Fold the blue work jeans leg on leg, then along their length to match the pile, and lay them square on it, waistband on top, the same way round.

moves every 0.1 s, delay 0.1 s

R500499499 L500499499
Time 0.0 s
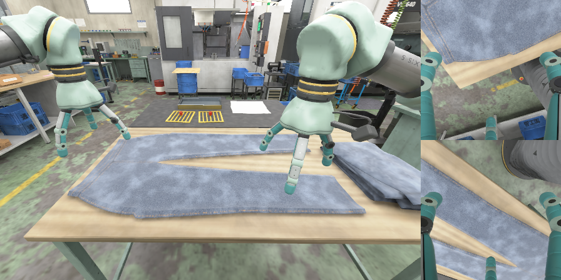C531 R547559321500600500400500493142t500418647i571541647m429541647e608527299 L421557348500600500600500507142t500582647i571459647m429459647e393514285 E496531

E490501
E465503
E432506
E402509
E386511
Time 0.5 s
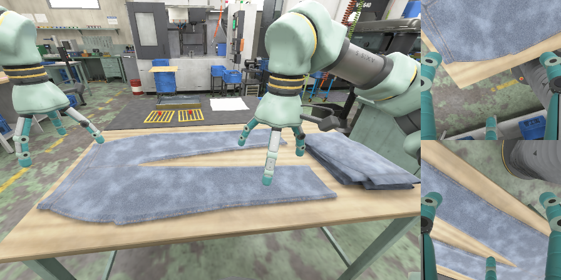C532 R524558329500600500404500471142t500418647i571541647m429541647e588526321 L395557327500600500596500529142t500582647i571459647m429459647e382514259 E483532

E389511
E411509
E445505
hold
hold
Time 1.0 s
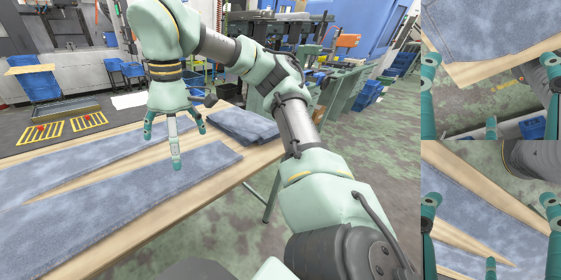C534 R477557330500600500426500433142t500418647i571541647m429541647e539525350 L362555274500600500574500567142t500582647i571459647m429459647e378512207 E458534

hold
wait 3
E503502
E520510
E551524
E585539
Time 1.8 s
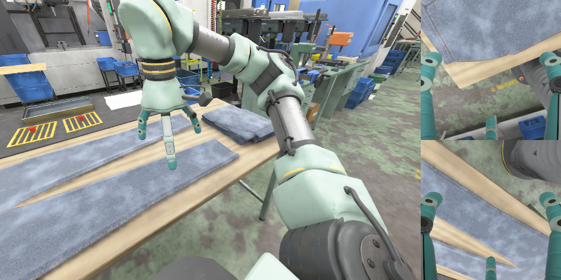C535 R478557330500600500425500434142t500418647i571541647m429541647e540525349 L362555275500600500575500566142t500582647i571459647m429459647e378512208 E458535

E611551
E622557
E615554
E590542
E555525
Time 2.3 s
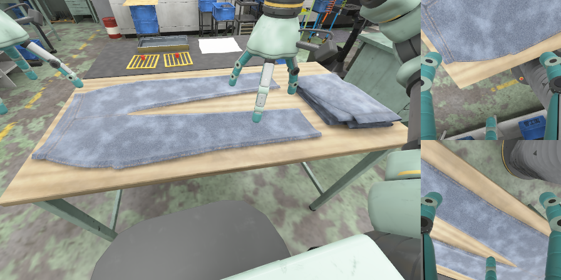C551 R541551327500600500401500487142t500418647i571541647m429541647e603518309 L414549347500600500599500513142t500582647i571459647m429459647e390506282 E492551

hold
hold
hold
hold
hold
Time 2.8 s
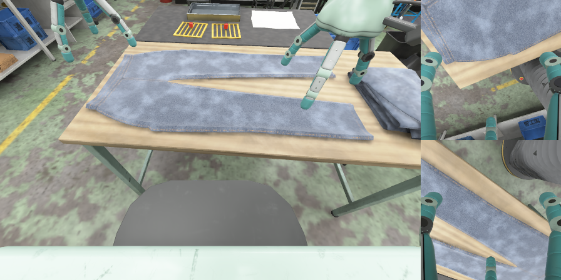C554 R554549322500600500400500501142t500418647i571541647m429541647e613517295 L431547358500600500600500499142t500582647i571459647m429459647e398504298 E500554

hold
B501500500
B507498498
R500499499 B518496494
B529493490
B538491487
B544489485
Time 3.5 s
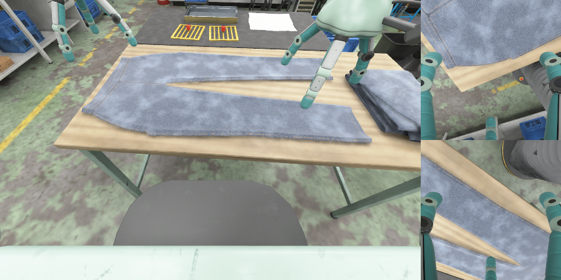C554 R554549323500600500400500501142t500418647i571541647m429541647e614517299 L431547359500600500600500499142t500582647i571459647m429459647e400505303 E500554

B547489484
B545489485
B540490487
B532492489
B522495492
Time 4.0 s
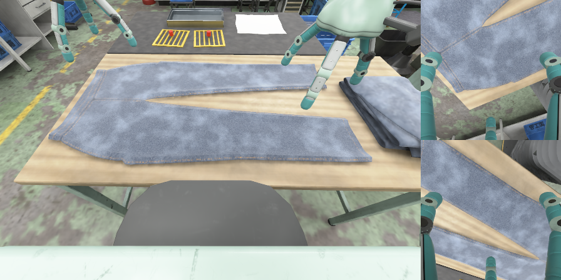C555 R554549321500600500400500501142t500418647i571541647m429541647e614517295 L431547358500600500600500499142t500582647i571459647m429459647e398504298 E500554

B511498496
hold
hold
hold
hold
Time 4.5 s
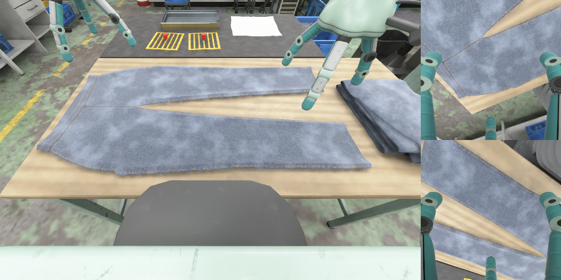C554 R554549321500600500400500501142t500418647i571541647m429541647e613517295 L431547358500600500600500499142t500582647i571459647m429459647e398504298 E500554

hold
hold
hold
hold
hold
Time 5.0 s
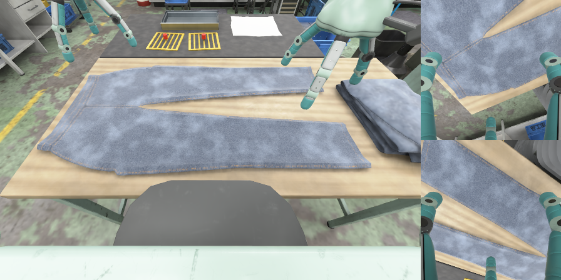C554 R554549322500600500400500501142t500418647i571541647m429541647e613517295 L431547358500600500600500499142t500582647i571459647m429459647e398504298 E500554

hold
L500499499
hold
hold
R500502498e499504501 L500502498e502504502
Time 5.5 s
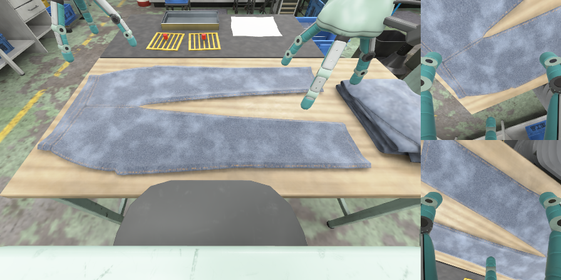C554 R554549322500600500400500501142t500418647i571541647m429541647e613517295 L431547358500600500600500499142t500582647i571459647m429459647e398504298 E500554

R500509498e499511501 L500509498e503511502
R500518499e499520501 L500518499e503521503
R500527499e500528502 L500527499e502528503
R500531499e500531502 L500531499e501531503
R500532499e500532502 L500532499e500531503
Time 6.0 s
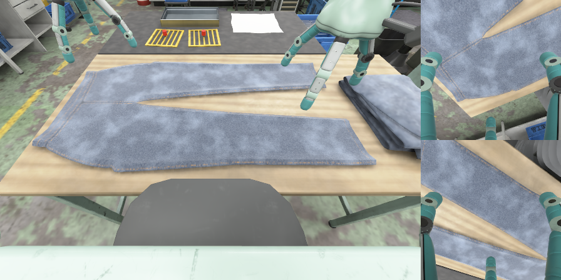C554 R554550322500600500400500501142t500418647i571541647m429541647e613518295 L431548358500600500600500499142t500582647i571459647m429459647e398505298 E500554

R500527499e500529501 L500527498e501529503
R500525499e499527501 L500525498e502527502
R500523499e499526501 L500523498e503527502
R500520499e498523500 L500520499e505525502
R500513499e498516500 L500512499e505518502
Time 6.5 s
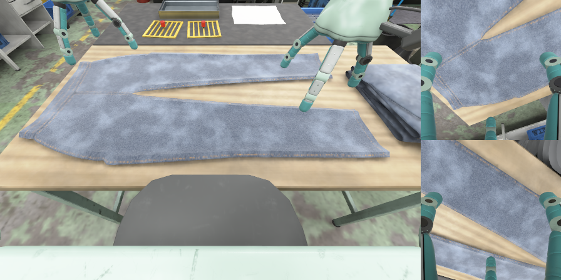C554 R554550322500600500400500501142t500418647i571541647m429541647e613518295 L431549358500600500600500499142t500582647i571459647m429459647e398505298 E500554

Le505509502
hold
hold
hold
hold
R500500500t500507500i494497500m506497500 L500501500t500493500i494503500m506503500
